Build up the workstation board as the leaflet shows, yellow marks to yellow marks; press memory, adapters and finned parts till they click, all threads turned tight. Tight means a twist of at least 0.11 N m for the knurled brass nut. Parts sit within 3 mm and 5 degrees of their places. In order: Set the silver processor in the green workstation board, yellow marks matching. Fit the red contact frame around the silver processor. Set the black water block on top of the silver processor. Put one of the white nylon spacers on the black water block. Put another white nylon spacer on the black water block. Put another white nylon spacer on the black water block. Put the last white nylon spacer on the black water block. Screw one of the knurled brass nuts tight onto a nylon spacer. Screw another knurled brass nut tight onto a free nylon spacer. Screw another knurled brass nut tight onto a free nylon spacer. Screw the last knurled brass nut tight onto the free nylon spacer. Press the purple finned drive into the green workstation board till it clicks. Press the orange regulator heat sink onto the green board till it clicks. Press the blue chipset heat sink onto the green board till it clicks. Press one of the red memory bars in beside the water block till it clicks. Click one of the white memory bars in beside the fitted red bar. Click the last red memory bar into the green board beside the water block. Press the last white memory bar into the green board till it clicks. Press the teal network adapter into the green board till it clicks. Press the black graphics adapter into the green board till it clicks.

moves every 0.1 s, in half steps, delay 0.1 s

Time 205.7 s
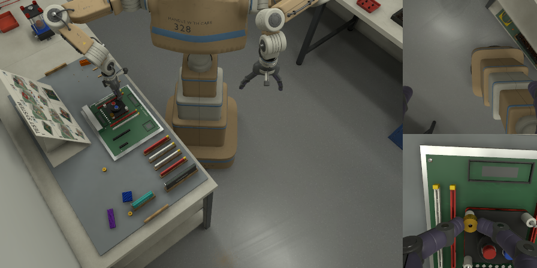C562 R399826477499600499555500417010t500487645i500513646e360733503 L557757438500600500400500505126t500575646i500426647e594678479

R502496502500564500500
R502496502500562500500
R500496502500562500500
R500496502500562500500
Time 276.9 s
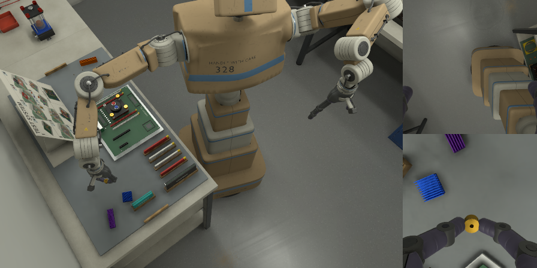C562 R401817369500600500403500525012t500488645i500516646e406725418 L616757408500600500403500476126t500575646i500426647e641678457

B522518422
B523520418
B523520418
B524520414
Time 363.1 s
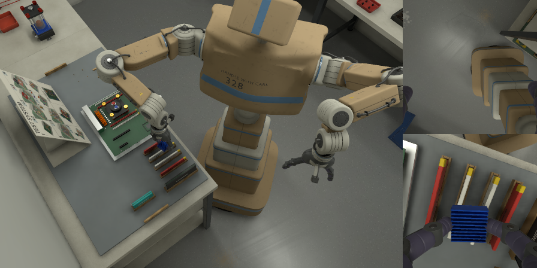C562 R458817408501600500579499439034t500474645i500524646e423723436 L586756352500600500405500530126t500575646i500426647e634678382

B499495484
B499490470
B498485453
B497481442
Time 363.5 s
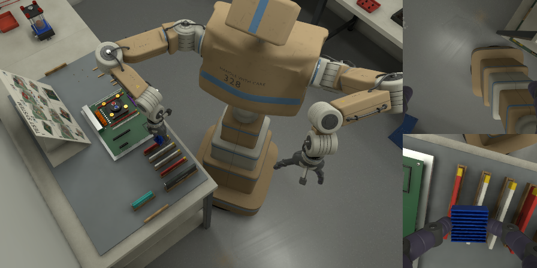C562 R453816416500600501574500433034t500474645i500524646e419723446 L577757350500600500407500537126t500575646i500426647e627679379

B496480440
B496482444
B497486455
B499492474
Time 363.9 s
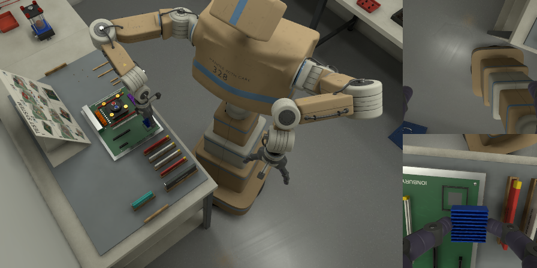C562 R440817438501600500562499422034t500474645i500524646e412723473 L551756353500600500414500552126t500575646i500426647e606678372

hold
hold
hold
hold
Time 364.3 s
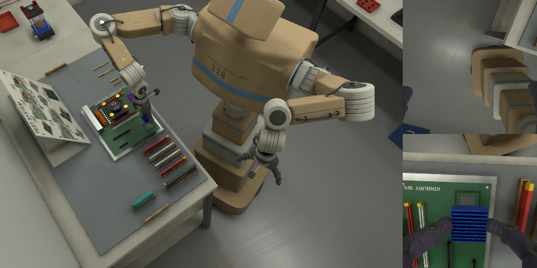C562 R439816441500600500560500420034t500474645i500524646e411723480 L547757353500600500416500554126t500575646i500426647e600679370

hold
R500506502
R500516500
R500532502
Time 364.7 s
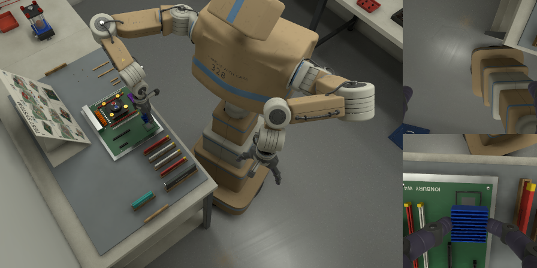C562 R438818442501600500560500420034t500474645i500524646e411724480 L547757354500600500416500554126t500575646i500426647e600679371

R498546502
R498552502 L502498502
R498548502
R500536502498500502500
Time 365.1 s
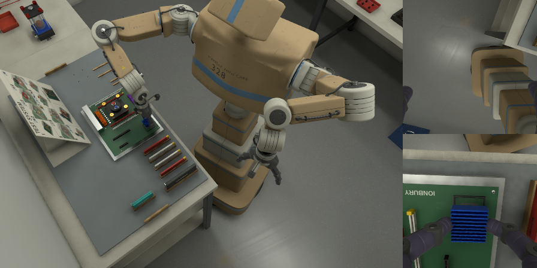C562 R438828442501600501560500420034t500474645i500524646e411730479 L547757353500600500416500554126t500575646i500426647e600679371

R502520502
R502506502
hold
hold
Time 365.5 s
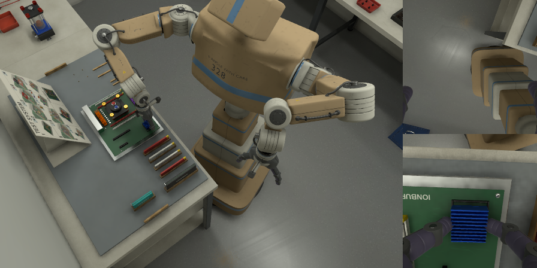C562 R438832442500600500560500420034t500474645i500524646e411733478 L547757353500600500416500554126t500575646i500426647e600679371

hold
hold
hold
R500496502
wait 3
R502498502
R504502501498500500500
R506504501
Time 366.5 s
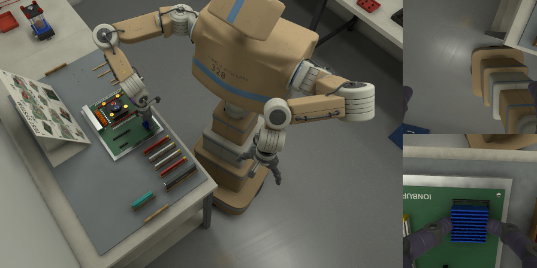C562 R437832442500600500560500420034t500474645i500524646e411733479 L547757353500600500416500554126t500575646i500426647e600679371

R505506503498498500500
R502508502
R502508502
R502506502t500521493i500468486
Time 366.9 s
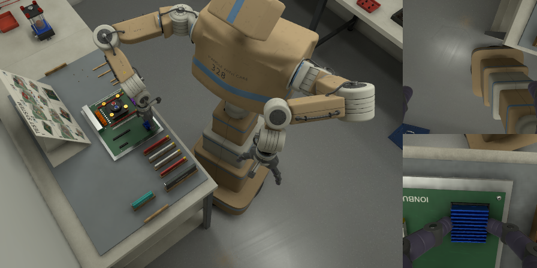C562 R438834442500600499561499420034t500474645i500524646e411735479 L547757353500600500416500554126t500575646i500426647e600679371

R502496502
hold
hold
hold
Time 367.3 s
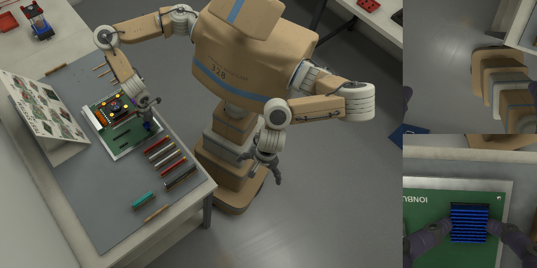C562 R438834442500600499561499420034t500474645i500524646e411735479 L547757353500600500416500554126t500575646i500426647e600679371

hold
hold
R500498502t500518494i500473489
Rt500508498i500488497
Rt500499500i500501500
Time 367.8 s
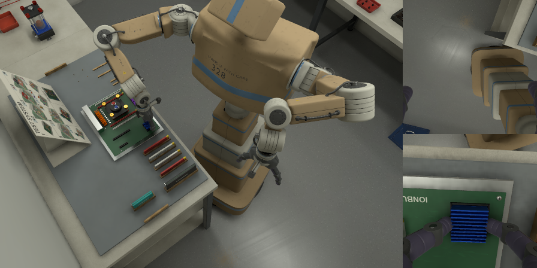C562 R438834442500600499561499420034t500474645i500524646e411735479 L547757353500600500416500554126t500575646i500426647e600679371

Rt500497500i500503500
Rt500495500i500504500
R502498502
Rt500499500i500502500
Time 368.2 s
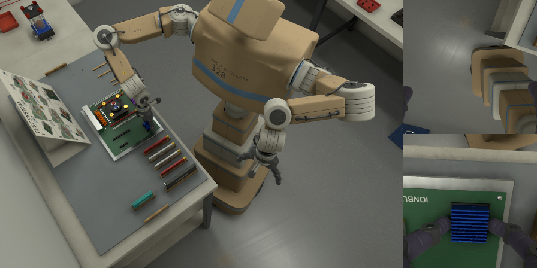C562 R438834442500600499561499420042t500470645i500528646e411735479 L547757353500600500416500554126t500575646i500426647e600679371

Rt500499500i500503500
Ri500503500
R500492502
R500484502t500501501i500500501
R500478502t500504500i500494499
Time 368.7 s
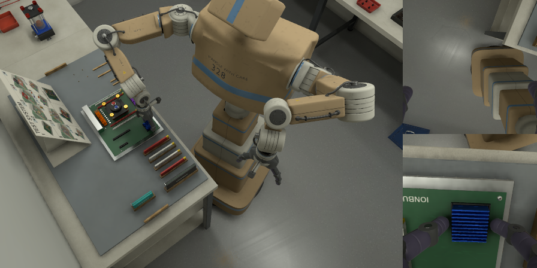C562 R438833442500600499561499420047t500468645i500531646e411735479 L547757353500600500416500554126t500575646i500426647e600679371

R500478502t500501500i500499500
R500484502
hold
hold
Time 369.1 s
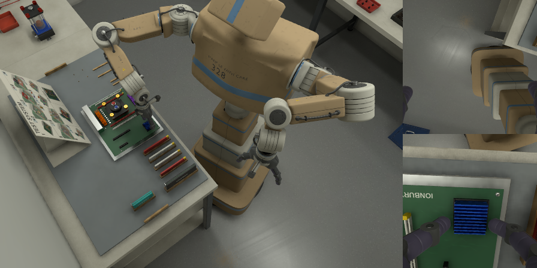C562 R437830442500600498561499420043t500470646i500529646e411733480 L547757353500600500416500554126t500575646i500426647e600679371

Rt500503500i500497500
Rt500511500i500489500
Rt500511500i500489500
Rt500511500i500489500
Rt500502499i500496499
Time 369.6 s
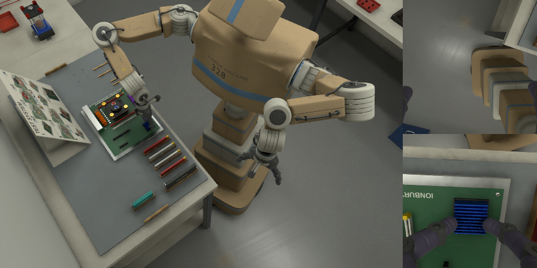C562 R437830442500600499561499420025t500479646i500521646e411732480 L547757353500600500416500554126t500575646i500426647e600679371

Rt500515494i500478491
Rt500503500i500497500
Rt500515495i500479491
Rt500495503i500507504
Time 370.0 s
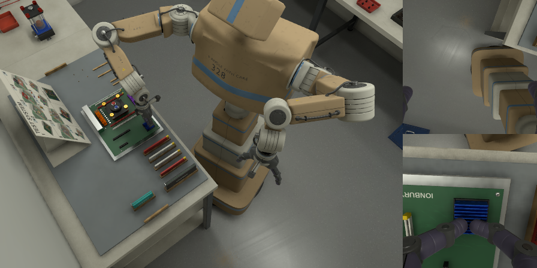C562 R437830442500600499561499420004t500489643i500508643e411732480 L547757353500600500416500554126t500575646i500426647e600679371

Rt500504499i500492498
Rt500494503i500509504
R502500500i500507503
R502504500
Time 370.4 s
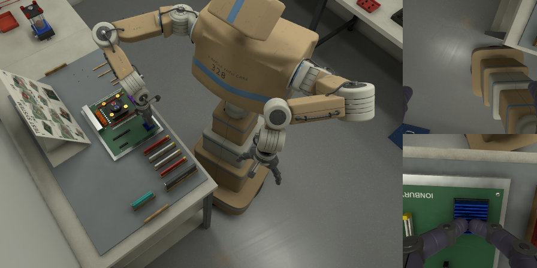C562 R437830442500600499561499420003t500489644i500508644e411732480 L547757353500600500416500554126t500575646i500426647e600679371

R502506502
R502510502
R502514502
R500520502t500498502
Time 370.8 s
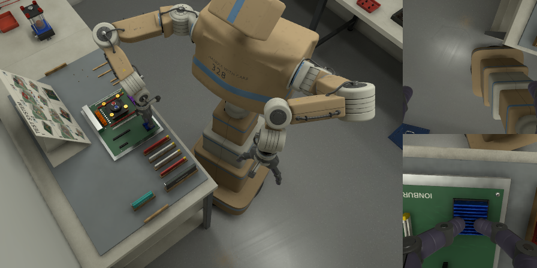C562 R438831442499600499561499421010t500486645i500512645e411733480 L547757353500600500416500554126t500575646i500426647e600679371

R500520502t500500501i500499500
Rt500506498i500490497
Rt500511495i500481492
Rt500516493i500476488
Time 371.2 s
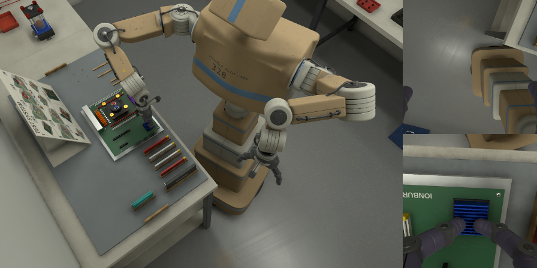C562 R437831442499600499561500420005t500488644i500509644e411733479 L548757353500600500416500554126t500575646i500426647e599679370

Rt500512496i500484492
Rt500494505i500511505
Rt500492506
Rt500490506
